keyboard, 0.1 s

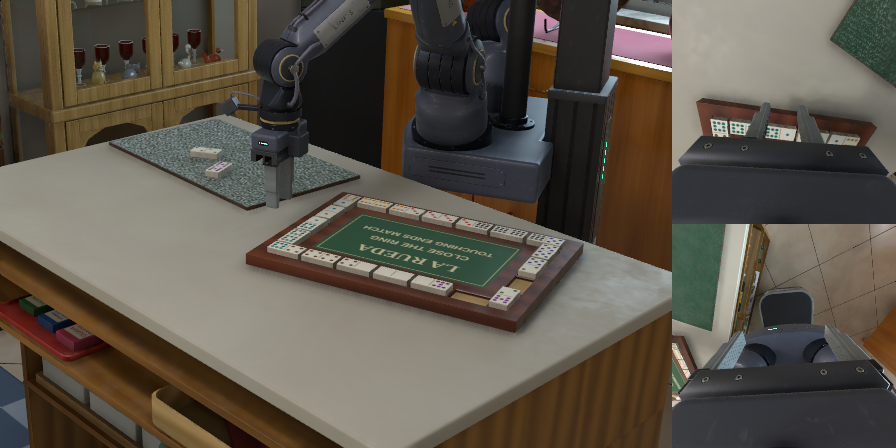R 64 397 2301, 0 100 0, 35 0 93, 110. L -77 649 1696, 0 100 0, 41 0 91, 37. Base. Camera 713, 1 38 92, 100 -3 0

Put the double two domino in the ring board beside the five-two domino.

L> a11 w25 q1
